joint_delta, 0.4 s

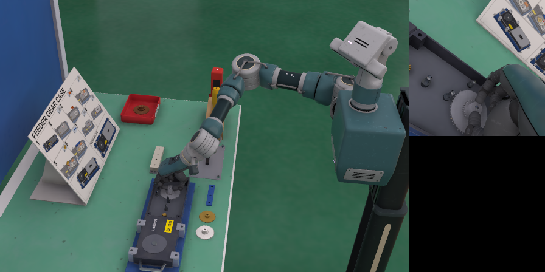R joints 89 22 -107 94 -132 66 -93, 604 21 36, 1 0 -100, 100 -1 1, 5, tips 18 32 107, 19 59 108, 6 45 63, -10 43 56, -22 42 51. Torso joints 689. Base. Camera 400 1291 1236, 6 -79 -60, -99 -10 3

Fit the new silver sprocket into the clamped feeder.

R497498499494500497499501t500499500i500501500m500499500r500500500l500500500 B500500500
